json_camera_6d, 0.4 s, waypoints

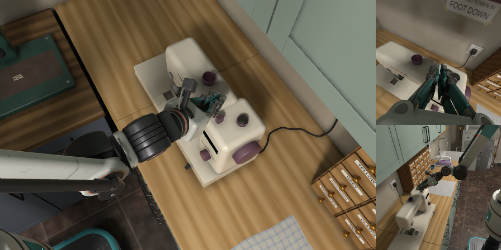R 66 -53 794, 56 -31 77, 73 62 -29, 5. Camera 1016, 1 -43 -90
{"arm": {"position": [0.066, -0.053, 0.794], "rotation": [0.387, -0.722, -0.573, 0.730, 0.620, -0.288], "gripper": 0.005}}

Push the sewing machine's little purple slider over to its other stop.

{"arm": {"position": [0.020, -0.022, 0.738], "rotation": [0.383, -0.723, -0.575, 0.730, 0.618, -0.291], "gripper": 0.086}}
